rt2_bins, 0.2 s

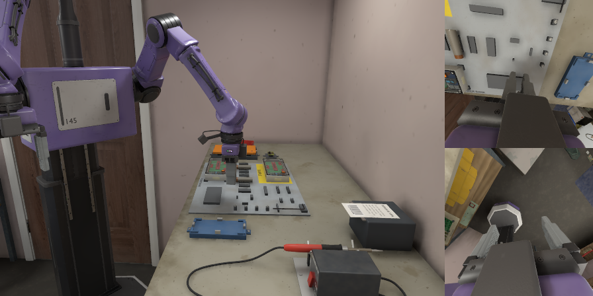R 415 -280 229, 0 0 -100, 0 -100 0, 94. L 509 260 81, -1 1 -100, 59 -80 -1, 15. Base. Camera 1125 -410 439, -67 69 -27, 72 70 -1

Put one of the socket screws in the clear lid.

0 128 128 128 128 128 128 0 149 113 122 128 128 164 224 128 128 128
